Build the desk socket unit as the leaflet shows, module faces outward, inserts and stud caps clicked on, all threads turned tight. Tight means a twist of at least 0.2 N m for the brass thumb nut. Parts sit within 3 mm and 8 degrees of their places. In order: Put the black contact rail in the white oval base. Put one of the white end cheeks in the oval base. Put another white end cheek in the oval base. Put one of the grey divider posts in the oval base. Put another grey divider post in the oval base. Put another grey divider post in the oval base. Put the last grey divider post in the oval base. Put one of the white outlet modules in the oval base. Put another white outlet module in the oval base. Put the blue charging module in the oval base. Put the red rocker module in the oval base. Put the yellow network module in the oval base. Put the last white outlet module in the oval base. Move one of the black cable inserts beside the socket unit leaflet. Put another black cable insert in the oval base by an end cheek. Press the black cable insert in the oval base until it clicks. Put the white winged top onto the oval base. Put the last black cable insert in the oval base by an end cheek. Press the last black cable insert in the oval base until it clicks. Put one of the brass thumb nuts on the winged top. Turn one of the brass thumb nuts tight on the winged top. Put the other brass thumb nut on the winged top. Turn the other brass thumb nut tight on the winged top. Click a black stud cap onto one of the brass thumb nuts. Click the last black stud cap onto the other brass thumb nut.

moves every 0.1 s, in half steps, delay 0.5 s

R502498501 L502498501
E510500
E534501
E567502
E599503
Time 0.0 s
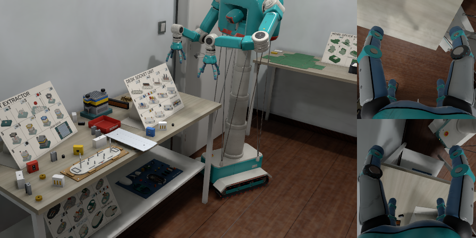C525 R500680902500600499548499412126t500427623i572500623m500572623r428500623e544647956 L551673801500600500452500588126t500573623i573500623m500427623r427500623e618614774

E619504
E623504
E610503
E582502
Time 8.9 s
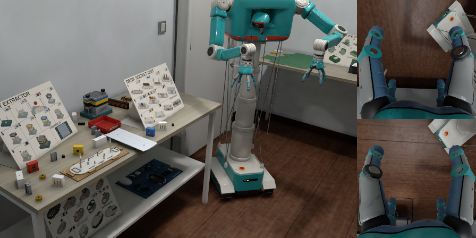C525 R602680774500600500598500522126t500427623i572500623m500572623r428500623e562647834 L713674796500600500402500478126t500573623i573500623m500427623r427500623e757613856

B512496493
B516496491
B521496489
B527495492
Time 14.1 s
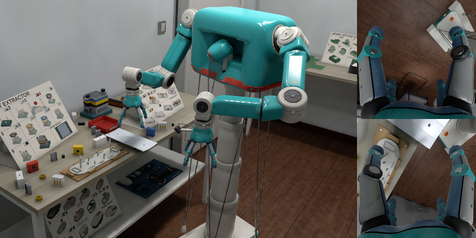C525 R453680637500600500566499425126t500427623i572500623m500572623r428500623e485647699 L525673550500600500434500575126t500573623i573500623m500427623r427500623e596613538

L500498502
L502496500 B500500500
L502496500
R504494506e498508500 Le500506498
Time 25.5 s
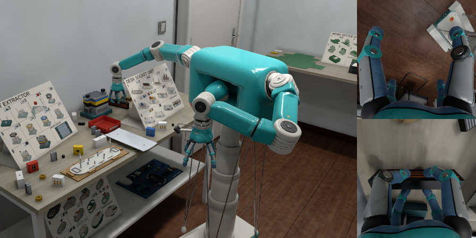C525 R412720789500600500533500406032t500478623i523500624m500523624r477500624e476634778 L525673549500600500434500575126t500573623i573500623m500427623r427500623e592639530

Rt500517491i477500487m500477487r523500487
hold
Rr524500487
Rm500476487
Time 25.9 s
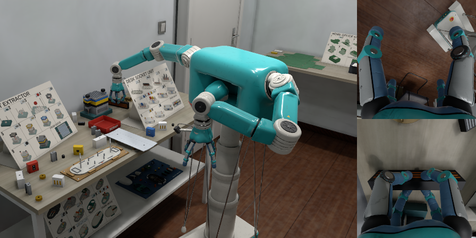C525 R412720789500600500533500406025t500481622i519500622m500519622r481500622e476634778 L525673549500600500434500575126t500573623i573500623m500427623r427500623e592639530

hold
hold
R502472502t500516491m500477487r523500487
R502446502i478500488m500478487r522500487
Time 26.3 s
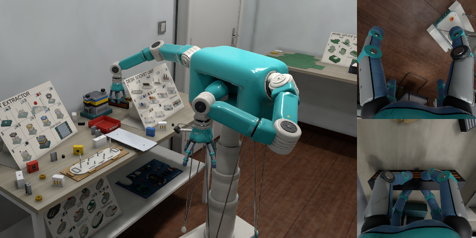C525 R412720789500600500533500406024t500482622i519500622m500519622r481500622e476634778 L525673549500600500434500575126t500573623i573500623m500427623r427500623e592639530

R500426500
R500416498e500426500
R498406492
R498400484
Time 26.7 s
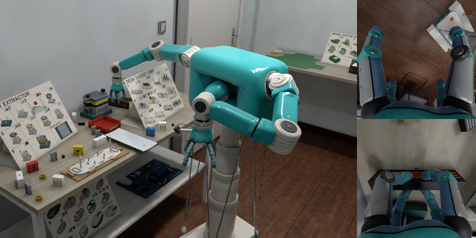C525 R412720789500600500533500406024t500482622i519500622m500519622r481500622e476634778 L525673549500600500434500575126t500573623i573500623m500427623r427500623e592639530

R498396478e520462510
R496388480e530500521
R496396486500500500500e524516520
R498420488e510514510
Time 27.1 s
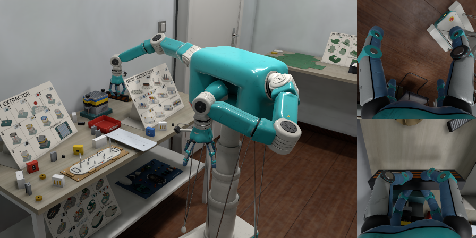C525 R412706790500600500533500405024t500482622i519500622m500519622r481500622e477621779 L525673550500600500434500575126t500573623i573500623m500427623r427500623e592639530

R498452492e500506502
R498478496e500504500
hold
hold
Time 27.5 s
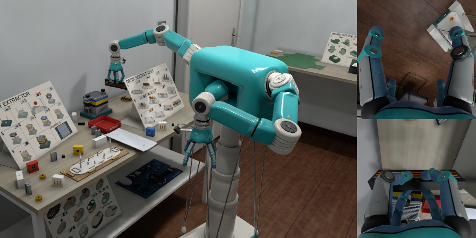C525 R411683785500600500533500406024t500482622i519500622m500519622r481500622e481612781 L525673549500600500434500575126t500573623i573500623m500427623r427500623e592639530

hold
hold
Re500516502
Re502532504
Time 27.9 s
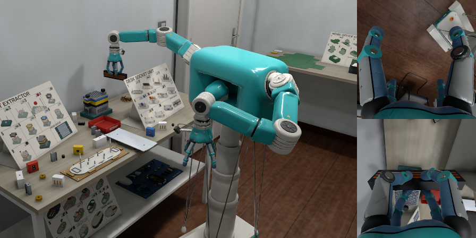C525 R410672784500600500533500406024t500482622i519500622m500519622r481500622e482614782 L525673549500600500434500575126t500573623i573500623m500427623r427500623e592639530

R502498502e502536504
Re498534502
R498496494e494530498
R489496470500494500500
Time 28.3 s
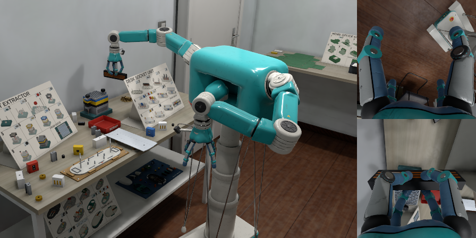C525 R410672784500600500533500406024t500482622i519500622m500519622r481500622e482614782 L525673549500600500434500575126t500573623i573500623m500427623r427500623e592639530

R481496444500488500500
R470492413500482500500
R464492391500476500500i478499488m500478488r522499487
R462492383500474502500i478499488r522499487e449480461
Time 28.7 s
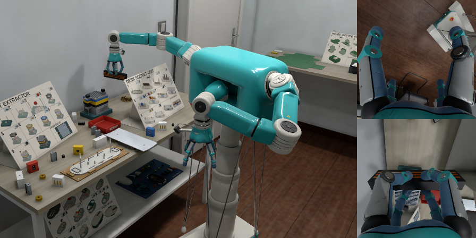C525 R410672784500600500533500406024t500482622i519500622m500519622r481500622e482621783 L525673549500600500434500575126t500573623i573500623m500427623r427500623e592639530

R462494389500476502500i478499488r522499487e451478457
R468494407498480500500i478499488r522499487
R474494422498484500500i478499488r522499487
R476494424498484500500i478499488r522499487
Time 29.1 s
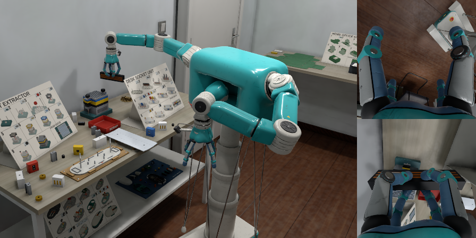C525 R406672772500600500541499409024t500482622i519500622m500519622r481500622e478622779 L525673550500600500434500575126t500573623i573500623m500427623r427500623e592639530

R478496408500478502500i478499488r522499487
R482496390500472502500i478499488r522499487
R496498380498470502500i478499488r522499487
R510500378498470500500i479499488r522499487
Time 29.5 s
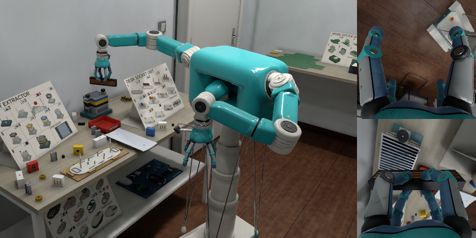C525 R398671749500600500556500417024t500482622i519500622m500519622r481500622e467617770 L525673549500600500434500575126t500573623i573500623m500427623r427500623e592639530

R522504382498468500500i479498489r522498488
R530506381498466502500i479498489r522498488
R536508383500466502500i478498488r522498487
R538506383500466500500i479498488r522498487
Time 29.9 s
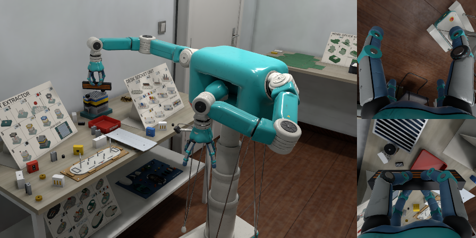C525 R393671729500600500569500428024t500482622i519500622m500519622r481500622e457623761 L525673550500600500434500575126t500573623i573500623m500427623r427500623e592639530

R536506383498466500500i479498489r522498488
R534508383498468500500i479498489r522498488e475508430
R534512383500468500500i479498489r522498488e476502424
R530514383500468500500i479498489r522498488
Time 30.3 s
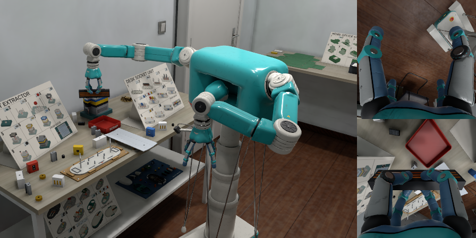C525 R396673702500600500584500446024t500482622i519500622m500519622r481500622e450631750 L525673549500600500434500575126t500573623i573500623m500427623r427500623e592639530

R526518383498468500500i479498489r522498488
R522520384498470500500i479498489r522498488
R522524384498470500500i479498489r522498488
R520526384498472500500i479498489r522498488
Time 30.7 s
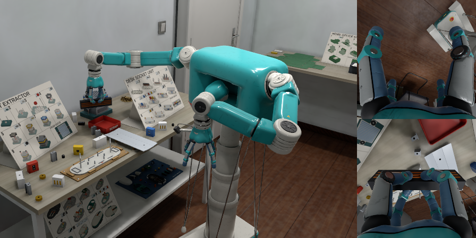C525 R404675677500600500595500469024t500482622i519500622m500519622r481500622e444636736 L525673549500600500434500575126t500573623i573500623m500427623r427500623e592639530

R518528386498472502500i479498489r522498488
R516530394498474502500i479498489r522498488
R513538434500484500500i479498489r522498488
R505542474500494500500i479498489r522498488
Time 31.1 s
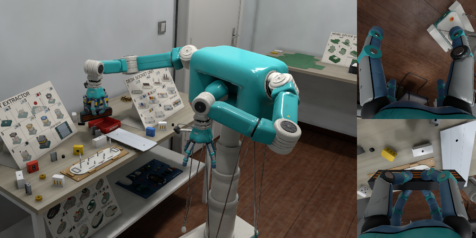C525 R409680651500600499600500493024t500482622i519500622m500519622r481500622e441639715 L525673549500600500434500575126t500573623i573500623m500427623r427500623e592639530

R502526498i479498489r522498488
R502506502i479498489r522498488
Ri479498489r522498488
Ri479498489r522498488
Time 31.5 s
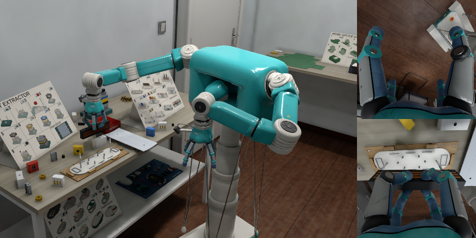C525 R412687626500600499599500514024t500482622i519500622m500519622r481500622e443641692 L525673549500600500434500575126t500573623i573500623m500427623r427500623e592639530

Ri479498489r522498488
R500496500500498502500i479498489r522498488
R500500494502498502500i479498489r522498488
R502526494i479498489r522498488
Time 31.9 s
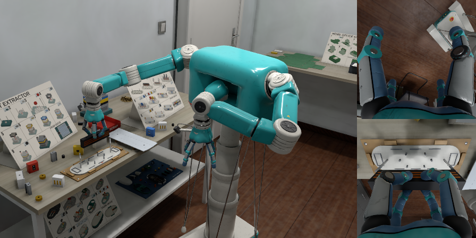C525 R413693622500600499599500516024t500482622i519500622m500519622r481500622e445643688 L525673549500600500434500575126t500573623i573500623m500427623r427500623e592639530

R502554498i479498489r522498488
R502568502i479498489r522498488
R500566504i479498489r522498488
R502548502500500500500i479498489r522498488
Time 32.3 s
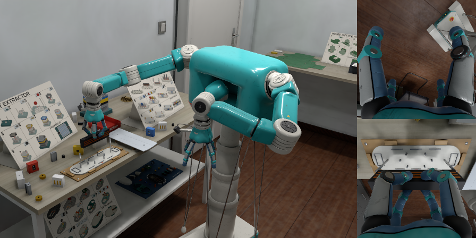C525 R413693622500600499599501517024t500482622i519500622m500519622r481500622e445643688 L525673549500600500434500575126t500573623i573500623m500427623r427500623e592639530

R502530502i479498489r522498488
R502510500i479497489r522497488
Ri479497489r522497488
Ri479497489r522497488
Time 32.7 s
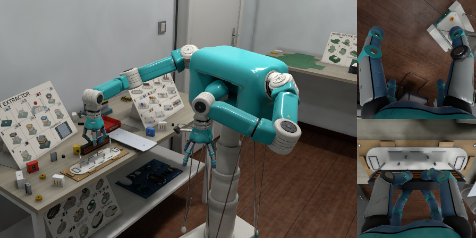C525 R413703621499600500599501517024t500482622i519500622m500519622r481500622e447647686 L525673549500600500434500575126t500573623i573500623m500427623r427500623e592639530

Ri479497489r522497488
R500496502i479497489r522497488
R500498502i479497489r522497488
R502502500500500498500i479497489r522497488
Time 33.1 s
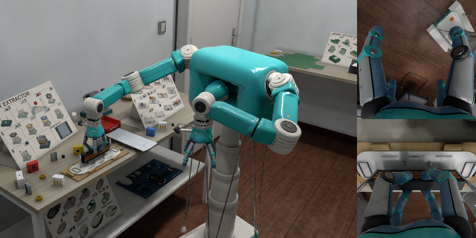C525 R413712621500600500599500517024t500482622i519500622m500519622r481500622e448651685 L525673549500600500434500575126t500573623i573500623m500427623r427500623e592639530

R502510500i479497489r522497488
R502516500i479497489r522497488
Ri479497489r522497488
R502502502t500517491i479497489r522497488
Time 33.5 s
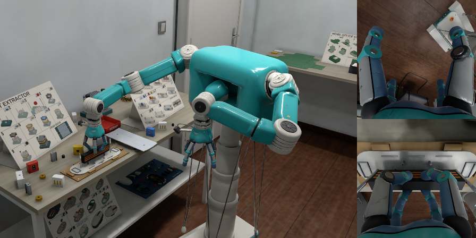C525 R413711621499600500599501517024t500482622i519500622m500519622r481500622e448651685 L525673549500600500434500575126t500573623i573500623m500427623r427500623e592639530

Ri479497489r522497488
Ri479497489r522497488
Rt500516491i479497489r522497488
R500502502498500500500i479497489m500479489r522497488
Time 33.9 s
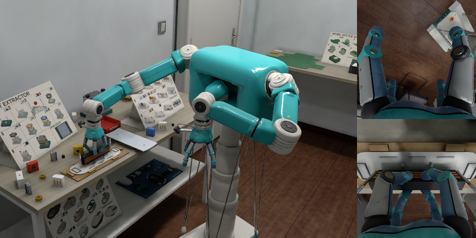C525 R413714621500600500599500517024t500482622i519500622m500519622r481500622e449652683 L525673549500600500434500575126t500573623i573500623m500427623r427500623e592639530

R500506502i480497489r522497488
R500504502498500500500i479497489r522497488
Ri479497489m500479488r522497488
R502496502i479497489r522497488
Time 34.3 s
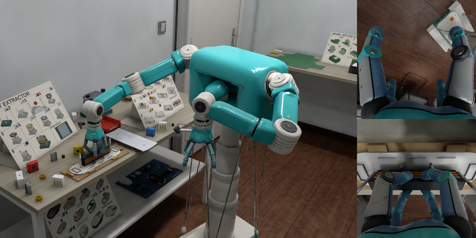C525 R413715621500600500599500517024t500482622i519500622m500519622r481500622e449652683 L525673549500600500434500575126t500573623i573500623m500427623r427500623e592639530

Ri479497489r522497488
Ri479497489r522497488
Rt500513493i484498492m500483492r517498491
Rt500504498i494499498m500494498r506499498
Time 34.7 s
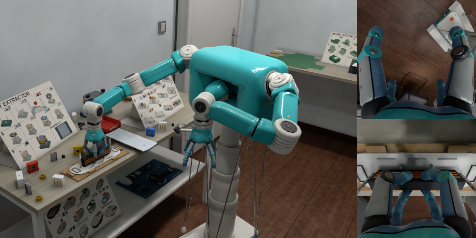C525 R413716621501600499599500517024t500482622i519500622m500519622r481500622e449653684 L525673549500600500434500575126t500573623i573500623m500427623r427500623e592639530

Rt500499500i501500500m500501500r499500500
Rt500498500i502500500m500502500r498500500
Rt500497500i503500500m500503500r497500500
Rt500497500i503500500m500503500r497500500
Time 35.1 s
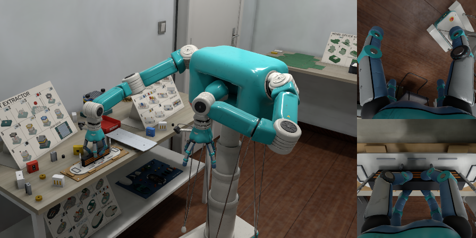C525 R413716621501600499599500517024t500482622i519500622m500519622r481500622e449653684 L525673549500600500434500575126t500573623i573500623m500427623r427500623e592639530

hold
hold
Rt500498500i502500500m500502500r498500500
hold
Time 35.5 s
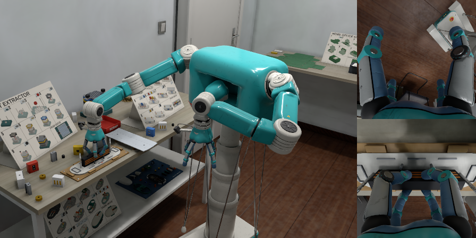C525 R413716621501600499599500517028t500480622i521500622m500521622r479500622e449653684 L525673549500600500434500575126t500573623i573500623m500427623r427500623e592639530

Rt500498501i502500501m500502501
R500488502t500498501i502500501r499500501
R500474502r499500501
R502452500
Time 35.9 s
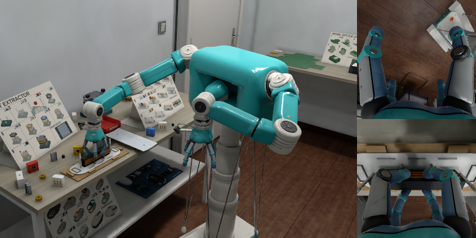C525 R413716621501600499599500517034t500477622i523500622m500524622r476500622e449653684 L525673549500600500434500575126t500573623i573500623m500427623r427500623e592639530

R502434502
R500426502
R500430502
R502456500
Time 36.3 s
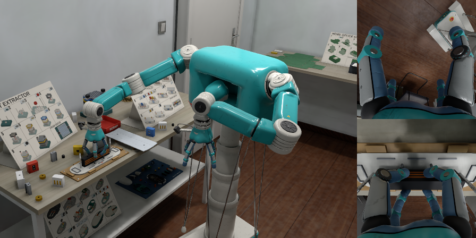C525 R413716621501600499599500517038t500474623i526500623m500526623r474500623e449653684 L525673549500600500434500575126t500573623i573500623m500427623r427500623e592639530

hold
hold
hold
Rt500497501i504500501m500503501r496500501
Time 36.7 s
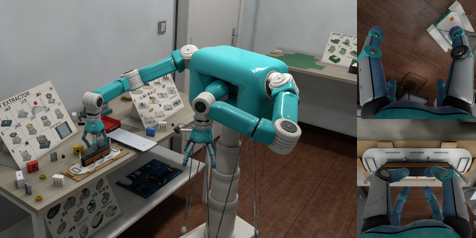C525 R413703621500600499599500517039t500474623i526500623m500526623r474500623e447648686 L525673549500600500434500575126t500573623i573500623m500427623r427500623e592639530

Rt500486503i515500503m500514503r483500504
Rt500474504i540500502m500530504r455500499
Rt500463500i555500492m500539499r446500491
Rt500467496i549500486m500534496r454500486
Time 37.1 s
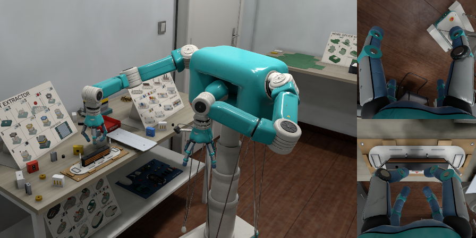C525 R413698621501600499599500517039t500474623i526500623m500526623r474500623e446646687 L525673549500600500434500575126t500573623i573500623m500427623r427500623e592639530

Rt500479496r473500488
Ri514500491r486500492
Ri509500494r491500494
Ri506500496r493500494
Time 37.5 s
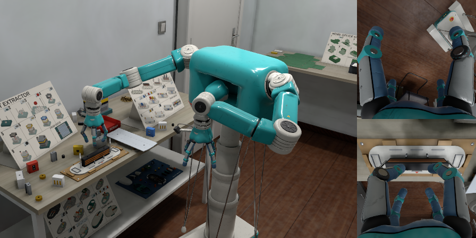C525 R413698621501600499599500517065t500460627i541500627m500539627r456500627e446646687 L525673549500600500434500575126t500573623i573500623m500427623r427500623e592639530

R508480508500508500500t500511500i505500496m500491500
R520454518500524500500t500512500m500488500
R535424529500542502500t500511500m500489500
R547402539500554502500t500501500m500495501r497500498e479474552
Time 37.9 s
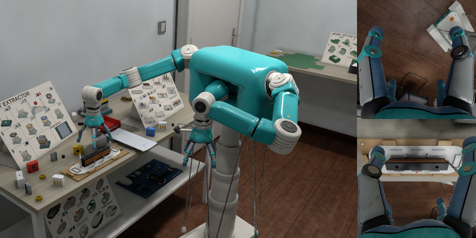C525 R413698621501600499599500517126t500428623i589500614m500572623r411500614e446646687 L525673549500600500434500575126t500573623i573500623m500427623r427500623e592639530

R551390543500560502500t500514501i500500499m500477501r499500499e475446555
R553386543500564502500t500499499i503500497m500498499r497500497e475418553
R553386543502564502500t500499499e481402550
R555388545502564500500t500496499e489390546 Le500500500
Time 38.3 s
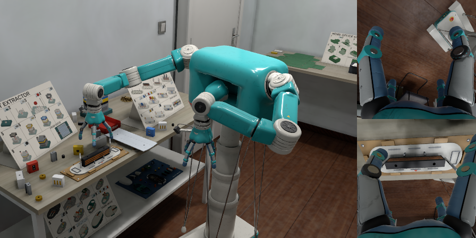C525 R415694623500600499600500509115t500436624i594500610m500565624r407500611e445645690 L525673549500600500434500575126t500573623i573500623m500427623r427500623e592639530

R551394545500566500500i502500498e499388544
R545404549500570502500i502500498m500502500e505400544
R527440547500574502500e507438544
R501492546498578502500i502500498e505478544
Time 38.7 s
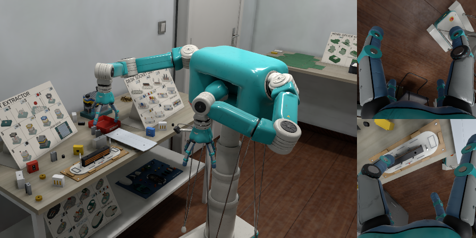C525 R425672631497600499594502466090t500446624i592500612m500549625r406500610e440634701 L525673549500600500434500575126t500573623i573500623m500427623r427500623e592639530

R473546543498576502500i502500498e503512544
R453582537498570504500e501530536
R445602533498564504500e501536534
R445606533498562504500i504500497e501542528
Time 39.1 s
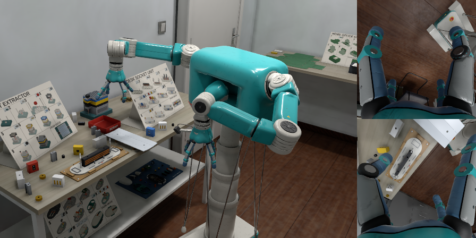C525 R435650641495600501567504425103t500442623i592500612m500558623r404500608e439612711 L525673549500600500434500575126t500573623i573500623m500427623r427500623e592639530

R445608533498562506500e498552522
R443608533498564506500e502556516
R443606531496562506500i503500497e502550510
R445606531496558506500i503500497
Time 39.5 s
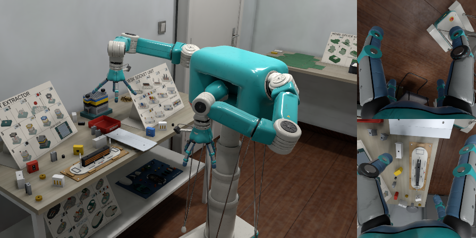C525 R431658650494600503517504401103t500442623i590500614m500558623r404500608e440612720 L525673549500600500434500575126t500573623i573500623m500427623r427500623e592639530

R458598525498546504500i503500497
R478574512498526502500
R494548506
R502518502500502502500
